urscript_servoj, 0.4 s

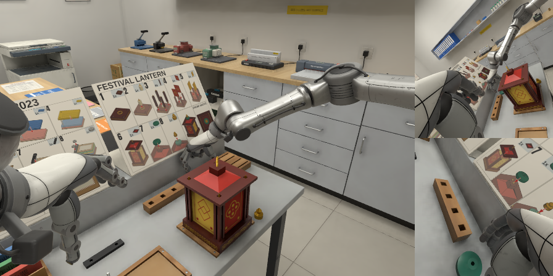R joints 76 41 -89 80 71 -34 28, 782 -104 51, -1 0 -100, 79 61 -1, 63, tips 12 11 134, 25 90 135, 7 91 135, -11 43 71. L joints 44 106 -38 119 146 -41 -48, 522 353 303, 17 -29 -94, -48 81 -34, 104, tips 9 10 133, 25 -112 135, 6 -113 135, -11 -113 131. Torso joints 703. Base. Camera 187 463 584, 63 -64 -45, -72 -69 -2
servoj([1.3249, 0.7225, -1.5589, 1.3957, 1.2379, -0.5946, 0.4812]) # right
rq_move(100) # right
set_thumb([0.012, 0.011, 0.134]) # right
set_index([0.025, 0.090, 0.135]) # right
set_middle([0.007, 0.091, 0.135]) # right
set_ring([-0.011, 0.043, 0.071]) # right
servoj([0.7699, 1.8555, -0.6605, 2.0845, 2.5463, -0.7078, -0.8424]) # left
rq_move(0) # left
set_thumb([0.009, 0.010, 0.133]) # left
set_index([0.025, -0.112, 0.135]) # left
set_middle([0.006, -0.113, 0.135]) # left
set_ring([-0.011, -0.113, 0.131]) # left
set_torso([0.703])
set_base([0.000, 0.000, 0.0000])

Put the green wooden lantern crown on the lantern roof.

servoj([1.3113, 0.7159, -1.5565, 1.3859, 1.2188, -0.5807, 0.4869]) # right
set_thumb([0.012, 0.012, 0.134]) # right
set_middle([0.007, 0.090, 0.135]) # right
set_ring([-0.011, 0.043, 0.070]) # right
servoj([0.7693, 1.8557, -0.6605, 2.0839, 2.5488, -0.7078, -0.8448]) # left
set_base([0.000, 0.000, 0.0001])
